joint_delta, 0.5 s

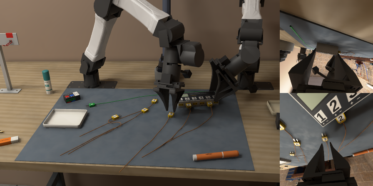R joints 58 28 88 57 113 73, 296 32 33, 38 -11 -92, 27 96 -1, 22. L joints 8 -45 162 40 42 -59, 187 178 25, 15 -78 -61, 98 20 -1, 60. Camera 1244 88 585, -88 -14 -46, -13 99 -6

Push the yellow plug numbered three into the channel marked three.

R500503538454509507508 L500500500500500500490
